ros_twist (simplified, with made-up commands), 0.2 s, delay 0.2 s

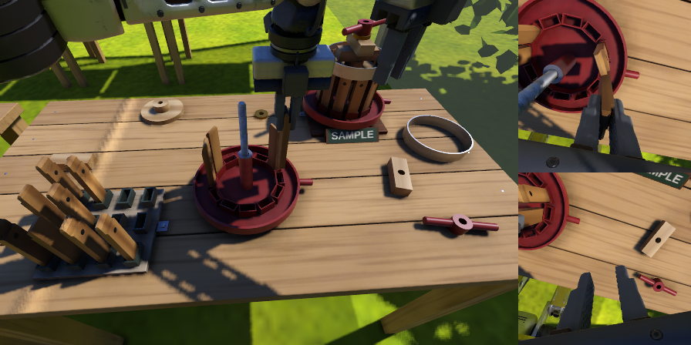R 458 -219 288, 0 1 -100, 51 -86 -1, 25. L 464 -72 198, 0 0 -100, 1 -100 0, 11. Base. Head -3 49. Camera 118 -5 466, 65 -4 -76, -6 -100 0

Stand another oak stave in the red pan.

right_twist: {linear: {x: 0.000, y: 0.000, z: 0.000}, angular: {x: 0.00, y: 0.00, z: 0.00}}
right_gripper: {position: 0.025}
left_twist: {linear: {x: -0.001, y: 0.000, z: -0.068}, angular: {x: 0.00, y: 0.00, z: 0.00}}
left_gripper: {position: 0.000}
cmd_vel: {linear: {x: 0.000, y: 0.000}, angular: {z: 0.00}}
head: {pan: 0.00, tilt: 0.00}
